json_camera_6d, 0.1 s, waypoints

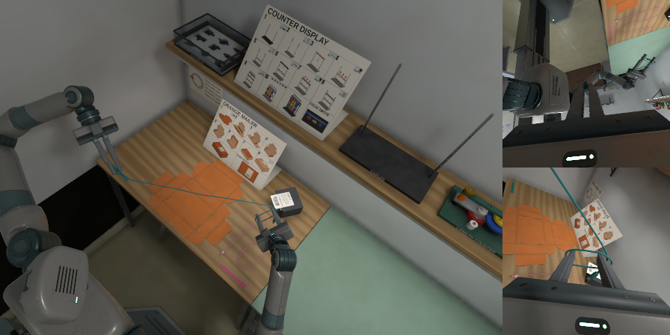R 56 184 1322, -20 -47 86, 88 -48 -5, 53. L -446 8 1097, 41 90 14, 81 -43 40, 11. Base. Camera 2308, 11 -56 -82
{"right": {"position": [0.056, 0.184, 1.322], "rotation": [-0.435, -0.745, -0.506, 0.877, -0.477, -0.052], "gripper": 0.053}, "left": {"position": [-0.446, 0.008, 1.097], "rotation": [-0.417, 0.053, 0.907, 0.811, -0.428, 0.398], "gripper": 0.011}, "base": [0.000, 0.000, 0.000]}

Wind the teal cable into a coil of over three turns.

{"right": {"position": [0.078, 0.132, 1.243], "rotation": [-0.303, -0.699, -0.648, 0.953, -0.225, -0.203], "gripper": 0.054}, "left": {"position": [-0.475, 0.057, 1.157], "rotation": [-0.420, 0.056, 0.906, 0.811, -0.425, 0.403], "gripper": 0.000}, "base": [0.000, 0.000, 0.000]}
